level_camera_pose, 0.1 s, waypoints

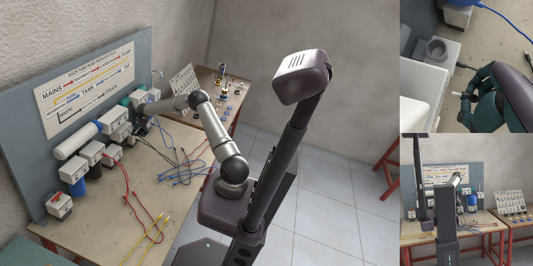R -249 1005 1176, -49 83 -26, 43 49 76, 0, tips 18 37 105, 18 59 106, 7 44 63, -10 42 56, -22 41 51. Base. Camera 1161, 9 62 78, 99 -14 0
R438751544451583474543549576000t500500500i500500500m500500500r500500500l500500500 B500500500

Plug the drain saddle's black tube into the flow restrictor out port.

R435751545452584474544549575000t505529475i508471477l501499501
